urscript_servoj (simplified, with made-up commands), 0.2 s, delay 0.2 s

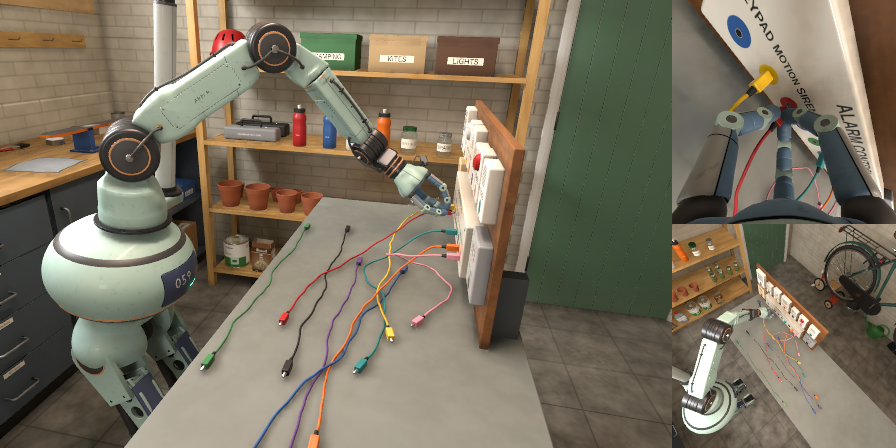R joints -32 43 89 73 -32 7, 667 285 100, 82 -4 -57, 24 -87 42, 5, tips 0 -13 145, 4 2 145, -12 7 146. Torso joints 291. Base. Camera 621 -855 477, -19 91 -36, 98 22 3
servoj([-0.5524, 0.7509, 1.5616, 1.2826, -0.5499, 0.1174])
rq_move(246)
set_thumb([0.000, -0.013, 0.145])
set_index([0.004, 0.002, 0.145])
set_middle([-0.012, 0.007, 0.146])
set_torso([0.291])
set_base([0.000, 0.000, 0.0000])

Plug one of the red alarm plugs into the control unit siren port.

servoj([-0.5470, 0.7605, 1.5410, 1.2925, -0.5446, 0.1005])
rq_move(255)
set_thumb([-0.001, -0.005, 0.141])
set_index([0.002, -0.001, 0.144])
set_middle([-0.003, -0.001, 0.140])
